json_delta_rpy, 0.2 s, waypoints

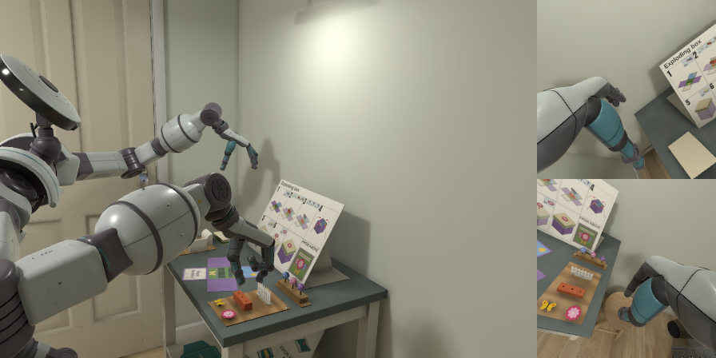R 635 -403 967, -1 5 -100, 100 -3 -2, 13, tips 21 34 153, 23 82 155, 9 54 93. L 834 370 1098, 0 0 -100, -100 0 0, 119, tips 22 14 152, 30 -130 154, 6 -130 154. Base. Camera 351 -1244 1400, 35 91 -21, 93 -36 2

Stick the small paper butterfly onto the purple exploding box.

{"right": {"position": {"x": -4.6, "y": 47.9, "z": -17.2}, "rotation": {"roll": -2.6, "pitch": -0.8, "yaw": 2.0}, "thumb": {"thumb_x": -0.3, "thumb_y": -0.4, "thumb_z": -0.1}, "index": {"index_x": -0.1, "index_y": 0.1, "index_z": 0.0}, "middle": {"middle_x": 0.0, "middle_y": 0.1, "middle_z": 0.2}}, "left": {"position": {"x": -0.1, "y": -0.4, "z": -0.2}}, "base": {"forward": 0.3, "left": 0.0, "turn_left": 0.0}}
